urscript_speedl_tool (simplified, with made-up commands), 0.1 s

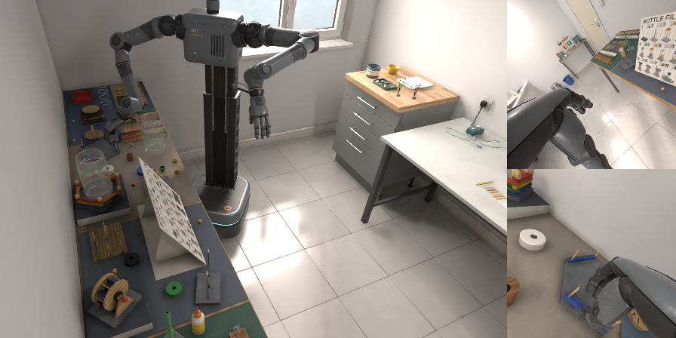R -675 1086 1614, -1 100 -1, -91 -1 -42, 23, tips 17 27 124, 25 68 125, 6 66 124, -13 40 67. L 54 800 1337, 1 100 0, -30 0 95, 96, tips 17 13 122, 29 -106 123, 6 -107 125, -18 -107 121. Base. Camera 1143, 3 61 80, 100 -6 0

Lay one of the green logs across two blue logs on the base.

right: speedl(in_tool([0.006, 0.001, -0.194, 0.00, 0.00, 0.00]), a=5)
right: rq_move(195)
right: set_thumb([0.000, 0.000, 0.000])
right: set_index([0.000, 0.000, 0.000])
right: set_middle([0.000, 0.000, 0.000])
right: set_ring([0.000, 0.000, 0.000])
left: speedl(in_tool([0.000, 0.000, 0.000, 0.00, 0.00, 0.00]), a=5)
left: rq_move(0)
left: set_thumb([0.000, 0.000, 0.000])
left: set_index([0.000, 0.000, 0.000])
left: set_middle([0.000, 0.000, 0.000])
left: set_ring([0.000, 0.000, 0.000])
set_base([0.000, 0.000, 0.00])
